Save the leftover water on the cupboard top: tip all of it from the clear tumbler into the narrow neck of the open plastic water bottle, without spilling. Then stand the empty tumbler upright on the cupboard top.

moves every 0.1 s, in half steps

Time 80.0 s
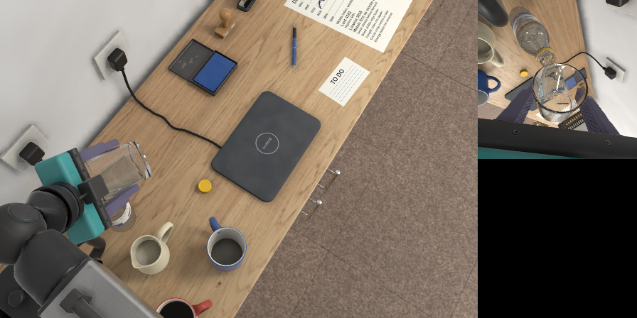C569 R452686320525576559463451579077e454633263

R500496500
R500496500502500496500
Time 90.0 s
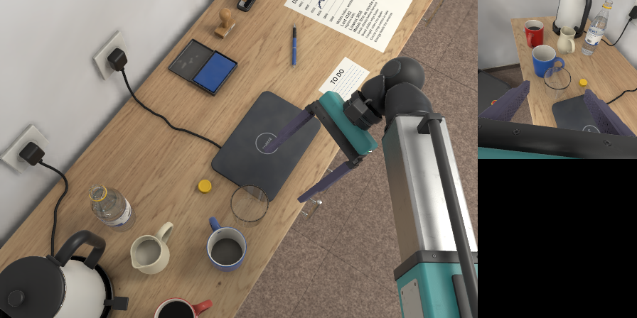C569 R526705322435565461448500586108e571656325

hold
hold
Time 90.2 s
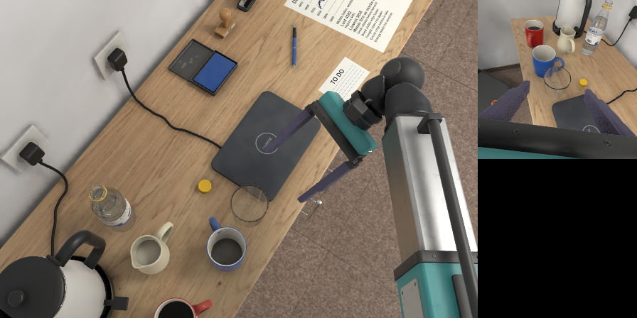C569 R526705322435565461448500586108e571656325

hold
hold
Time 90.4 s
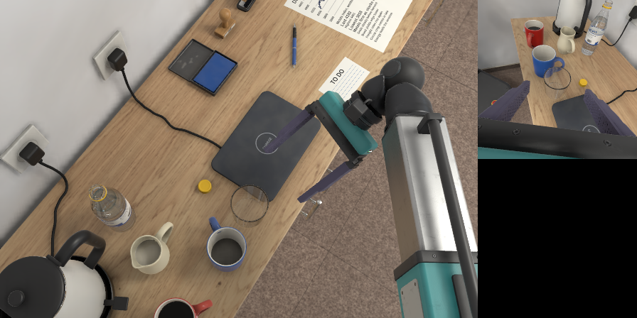C569 R526705322435565461448500586108e571656325

done
